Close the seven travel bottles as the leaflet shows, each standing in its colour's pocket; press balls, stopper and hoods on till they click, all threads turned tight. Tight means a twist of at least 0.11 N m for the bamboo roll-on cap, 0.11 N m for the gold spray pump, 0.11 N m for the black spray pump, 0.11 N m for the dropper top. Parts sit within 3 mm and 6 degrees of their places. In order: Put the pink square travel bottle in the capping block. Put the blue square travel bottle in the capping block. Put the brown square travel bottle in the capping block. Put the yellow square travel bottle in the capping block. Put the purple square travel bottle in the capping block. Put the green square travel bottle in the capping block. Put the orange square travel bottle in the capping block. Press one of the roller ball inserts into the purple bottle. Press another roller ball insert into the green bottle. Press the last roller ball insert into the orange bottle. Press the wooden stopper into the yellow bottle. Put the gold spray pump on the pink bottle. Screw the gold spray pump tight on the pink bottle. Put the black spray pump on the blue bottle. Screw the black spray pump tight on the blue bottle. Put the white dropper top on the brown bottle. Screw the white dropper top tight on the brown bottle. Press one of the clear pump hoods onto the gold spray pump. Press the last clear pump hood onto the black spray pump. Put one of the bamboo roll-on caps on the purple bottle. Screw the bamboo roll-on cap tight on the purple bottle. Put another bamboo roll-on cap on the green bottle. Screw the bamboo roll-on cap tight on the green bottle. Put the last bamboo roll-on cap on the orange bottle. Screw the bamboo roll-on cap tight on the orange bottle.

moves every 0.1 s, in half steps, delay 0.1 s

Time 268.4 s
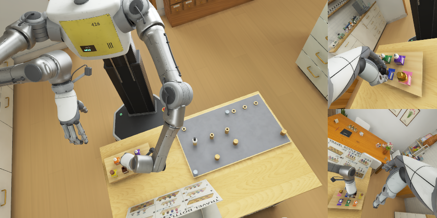C559 R402678338500600500506500400104t509490633i525612635m507613635r489613631e313631362 L418793336500600500586500449019t516468634i525432636m507433635r489454560e483691373

L501498504500420500500m500499500
L501498504500396500500t500502500i500498500m500498500
L500498503499386501500t499504500i500496500m500495500
L499496501499384501500
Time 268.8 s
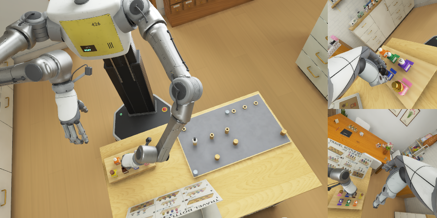C559 R402678338500600500506500400104t509490633i525612635m507613635r489613631e313631362 L418794337501600501600499504023t515470634i526430636m507431635r489454560e492689376

L496494501499382501500t500501500m500498500r500501502
L494494500499382501500r500501505
L496496501499382501500r500501506
L500498503497382500500r500501506e450506479
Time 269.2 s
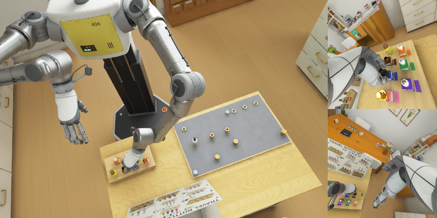C559 R402678338500600500505500400104t509490633i525612635m507613635r489613631e313631362 L418793336499600501564500577028t515472634i526427636m507428635r489455564e494681375

L504500504497382497500r500501505e441524481
L501500504499382496500r500501504e433538484
L500500506500382497500e432550489
L498498504499384496500t500498500i500502500r500501502
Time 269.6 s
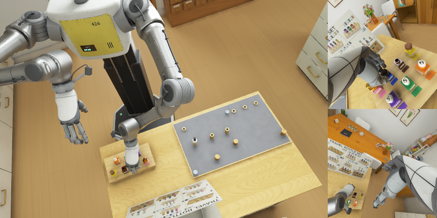C559 R402678338500600500506500400104t509490633i525612635m507613635r489613631e313630362 L418793336498600500486499599028t515472634i526427636m507428635r489456570e484684372

L497500506500396494500t501495500i500506500m500504501e436552499
L497498506502412496500t501494500i500506500
L497498506500444497500t501495500i500507500m500505500
L498498504500476497500t500500499i500502499m500506499
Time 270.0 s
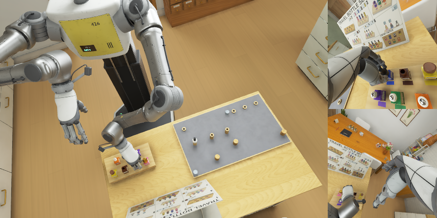C559 R402678338500600500506500400104t509490633i525612635m507613635r489613631e313630362 L418793337499600500426499567020t515468635i526432636m507431636r489457572e473694371

Lt500500499m500506499
Lt501495499i499505499m500501499
Lt502487498i499507499m500501499r500499498
L499498501500520500500t502483496i499509498m500503498r500500497e503486494
